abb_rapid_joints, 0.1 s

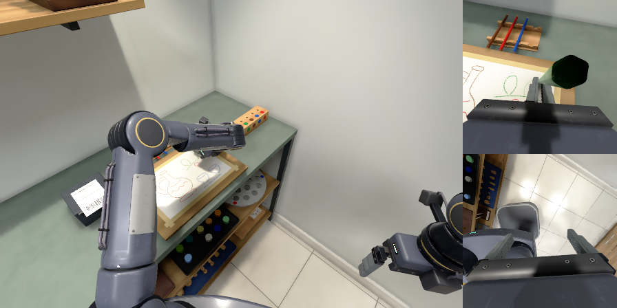R joints -16 -21 -8 126 -23 79 13, 241 -271 165, 0 0 -100, 0 -100 0, 110. L joints 1 56 18 77 -91 81 121, 628 275 40, 29 72 -63, 92 -38 -1, 6. Torso joints 451. Base. Camera 51 16 627, 69 14 -71, 20 -98 0
T_ROB_R: MoveAbsJ [-15.8,-21.3,-8.3,125.7,-23.3,79.3,13.3], vmax, fine, tool0;
T_ROB_R: g_MoveTo 110.0;
T_ROB_L: MoveAbsJ [0.8,56.2,18.4,76.8,-91.5,80.6,120.8], vmax, fine, tool0;
T_ROB_L: g_MoveTo 6.0;
Set_torso [451.2];
Set_base [0.0,0.0,0.0];

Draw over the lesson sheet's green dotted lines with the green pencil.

T_ROB_R: MoveAbsJ [-15.8,-21.3,-8.3,125.6,-23.3,79.5,13.2], vmax, fine, tool0;
T_ROB_L: MoveAbsJ [1.2,56.5,19.9,76.9,-91.6,81.0,121.0], vmax, fine, tool0;
T_ROB_L: g_MoveTo 0.0;
